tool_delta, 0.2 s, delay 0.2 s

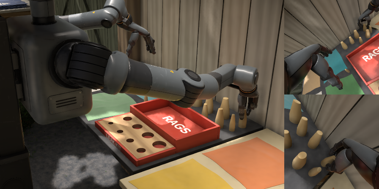R 399 662 1333, -1 100 0, 49 0 87, 30, tips 17 23 123, 26 71 124, 6 70 125, -13 40 67. L -7 464 1496, 0 100 0, -86 0 -51, 96, tips 17 13 122, 29 -106 123, 6 -107 125, -18 -107 121. Base. Camera 722, 0 40 92, 100 0 0

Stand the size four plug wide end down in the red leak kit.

R500500500500500500487t500505500i500493500m500492500r500500500 L500500500
